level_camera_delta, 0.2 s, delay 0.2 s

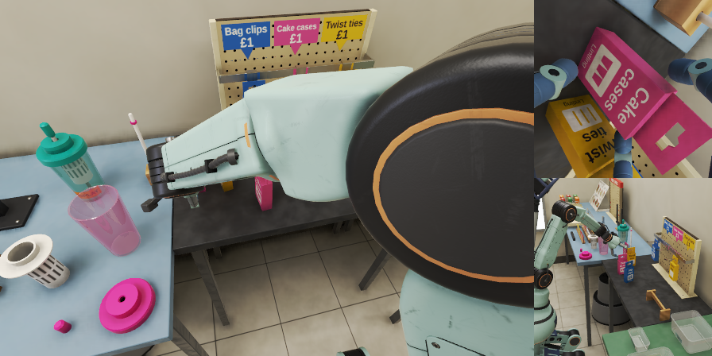R -188 444 434, -22 72 66, -23 -69 69, 82, tips 0 -50 147, 43 25 147, -42 24 146. Base. Camera 517, 0 72 69, 100 0 0

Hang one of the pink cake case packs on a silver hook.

R500499500500500500487t500501500i492495500m508495500 B500500500
